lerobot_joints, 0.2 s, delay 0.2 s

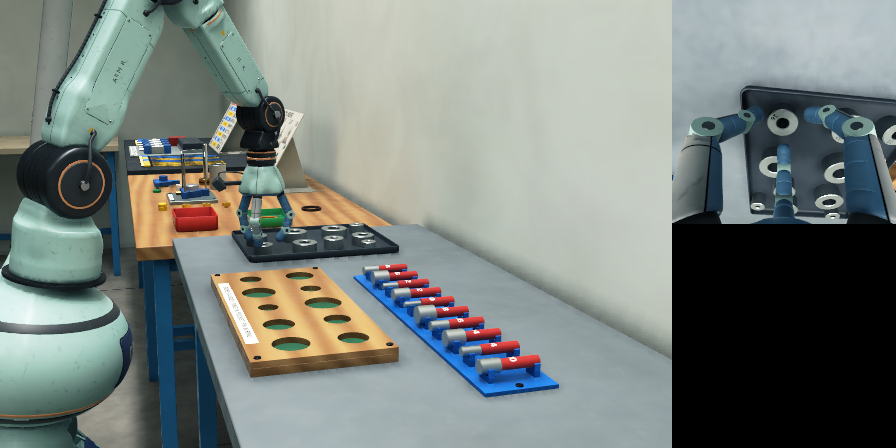R joints -30 13 121 -8 39 -30, 332 196 29, 0 0 -100, 41 91 0, 53, tips 0 -35 147, 30 17 146, -30 17 146. Torso joints 243. Base. Camera 53 -1337 380, 27 94 -20, 96 -27 0
{"j1.pos": -29.6, "j2.pos": 13.1, "j3.pos": 120.5, "j4.pos": -7.7, "j5.pos": 38.7, "j6.pos": -30.4, "grip.pos": 37, "thumb_x.pos": 0.0, "thumb_y.pos": -34.7, "thumb_z.pos": 146.8, "index_x.pos": 30.0, "index_y.pos": 17.1, "index_z.pos": 146.4, "middle_x.pos": -30.0, "middle_y.pos": 17.2, "middle_z.pos": 146.4, "t1.pos": 242.9, "forward.pos": 0.0, "left.pos": 0.0, "turn_left.pos": 0.0}

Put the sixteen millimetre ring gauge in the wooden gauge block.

{"j1.pos": -29.4, "j2.pos": 15.1, "j3.pos": 121.3, "j4.pos": -8.2, "j5.pos": 35.8, "j6.pos": -29.9, "grip.pos": 38, "thumb_x.pos": 0.0, "thumb_y.pos": -34.6, "thumb_z.pos": 146.1, "index_x.pos": 30.2, "index_y.pos": 17.4, "index_z.pos": 146.4, "middle_x.pos": -30.2, "middle_y.pos": 17.4, "middle_z.pos": 146.4, "t1.pos": 242.9, "forward.pos": 0.0, "left.pos": 0.0, "turn_left.pos": 0.0}
